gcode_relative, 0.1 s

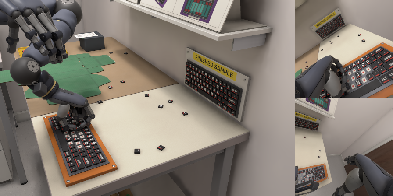R 517 34 313, 0 0 -100, 100 0 0, 96, tips 15 -12 123, 21 106 124, 4 106 125, -13 107 122, -28 104 102. L 482 185 20, 10 -9 -99, -69 -72 -1, 4, tips 18 -32 107, 18 -59 108, 6 -44 64, -10 -42 58, -22 -41 52. Base. Camera 891 -382 485, -29 83 -47, 95 32 0

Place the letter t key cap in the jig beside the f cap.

T2 G91 G1 X0.0 Y0.0 Z-1.1 A-0.1 B0.2 C0.1 S0.2
